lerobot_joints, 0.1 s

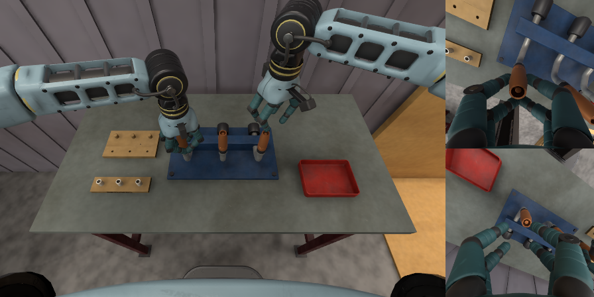R joints 95 36 -92 99 -86 90 123, 473 -116 236, 0 0 -100, -50 86 0, 32, tips 19 -24 131, 19 24 131, -19 24 131, -19 -24 131. L joints 88 36 -96 106 -93 84 3, 439 101 167, 0 0 -100, 38 -92 0, 16, tips 19 14 130, 19 -18 130, -19 -5 126, -19 5 126. Torso joints 796. Base. Head 0 57. Camera 125 0 633, 55 0 -84, 0 -100 0
{"right_j1.pos": 95.3, "right_j2.pos": 36.0, "right_j3.pos": -92.2, "right_j4.pos": 99.3, "right_j5.pos": -85.6, "right_j6.pos": 90.2, "right_j7.pos": 123.0, "right_grip.pos": 28, "right_thumb_x.pos": 18.6, "right_thumb_y.pos": -24.0, "right_thumb_z.pos": 131.1, "right_index_x.pos": 18.6, "right_index_y.pos": 23.9, "right_index_z.pos": 131.2, "right_middle_x.pos": -18.6, "right_middle_y.pos": 24.0, "right_middle_z.pos": 131.2, "right_ring_x.pos": -18.6, "right_ring_y.pos": -24.0, "right_ring_z.pos": 131.2, "left_j1.pos": 88.4, "left_j2.pos": 36.4, "left_j3.pos": -96.1, "left_j4.pos": 106.5, "left_j5.pos": -93.4, "left_j6.pos": 83.6, "left_j7.pos": 3.0, "left_grip.pos": 14, "left_thumb_x.pos": 18.6, "left_thumb_y.pos": 14.1, "left_thumb_z.pos": 129.8, "left_index_x.pos": 18.6, "left_index_y.pos": -18.0, "left_index_z.pos": 130.5, "left_middle_x.pos": -18.6, "left_middle_y.pos": -4.9, "left_middle_z.pos": 125.6, "left_ring_x.pos": -18.6, "left_ring_y.pos": 4.6, "left_ring_z.pos": 125.5, "t1.pos": 795.8, "forward.pos": 0.0, "left.pos": 0.0, "turn_left.pos": 0.0, "pan.pos": 0.2, "tilt.pos": 56.7}

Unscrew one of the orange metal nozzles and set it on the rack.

{"right_j1.pos": 95.3, "right_j2.pos": 36.1, "right_j3.pos": -92.2, "right_j4.pos": 99.5, "right_j5.pos": -85.6, "right_j6.pos": 90.2, "right_j7.pos": 123.1, "right_grip.pos": 29, "right_thumb_x.pos": 18.6, "right_thumb_y.pos": -23.5, "right_thumb_z.pos": 131.1, "right_index_x.pos": 18.6, "right_index_y.pos": 24.3, "right_index_z.pos": 131.3, "right_middle_x.pos": -18.6, "right_middle_y.pos": 24.4, "right_middle_z.pos": 131.2, "right_ring_x.pos": -18.6, "right_ring_y.pos": -24.4, "right_ring_z.pos": 131.2, "left_j1.pos": 89.2, "left_j2.pos": 36.7, "left_j3.pos": -95.5, "left_j4.pos": 107.2, "left_j5.pos": -92.6, "left_j6.pos": 84.5, "left_j7.pos": 3.3, "left_grip.pos": 1, "left_thumb_x.pos": 18.6, "left_thumb_y.pos": -16.0, "left_thumb_z.pos": 112.3, "left_index_x.pos": 18.6, "left_index_y.pos": 26.0, "left_index_z.pos": 99.4, "left_middle_x.pos": -18.6, "left_middle_y.pos": 23.6, "left_middle_z.pos": 104.0, "left_ring_x.pos": -18.6, "left_ring_y.pos": -24.2, "left_ring_z.pos": 103.5, "t1.pos": 795.9, "forward.pos": 0.0, "left.pos": 0.1, "turn_left.pos": 0.0, "pan.pos": 0.2, "tilt.pos": 56.7}
